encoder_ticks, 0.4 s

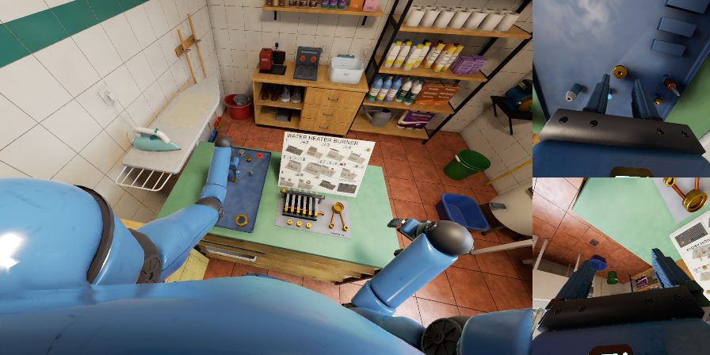R joints 32 -2 139 0 -111 0, 390 -410 1106, 37 -23 -90, 53 85 0, 94. L joints 12 30 65 0 -95 -9, 603 324 938, 0 0 -100, -4 100 0, 38. Torso joints 803. Base. Camera 101 17 1718, 55 13 -82, 23 -97 0
2416,2025,3625,2051,784,2051,94,2181,2390,2786,2047,969,1942,38,803,0,0,2048

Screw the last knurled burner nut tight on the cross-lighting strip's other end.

2416,2025,3625,2052,784,2050,94,2180,2390,2776,2048,980,1944,38,803,0,0,2048
